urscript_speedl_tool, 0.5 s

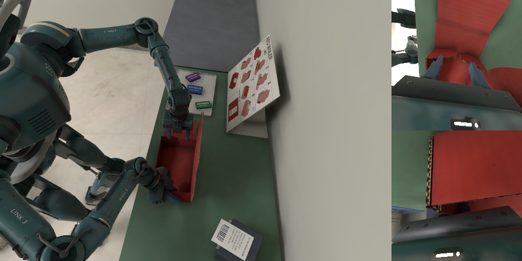R 2 835 333, 63 77 -11, 11 6 99, 12. L -5 790 569, 1 100 -1, 100 -1 -8, 62. Base. Camera 867, 7 79 61, 100 -8 0

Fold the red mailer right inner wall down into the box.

speedl(in_tool([0.014, 0.001, 0.018, 0.03, 0.00, 0.00]), a=5) # right
rq_move(192) # right
speedl(in_tool([-0.001, 0.000, 0.000, 0.00, 0.00, 0.00]), a=5) # left
rq_move(112) # left
set_base([0.000, 0.000, 0.000])
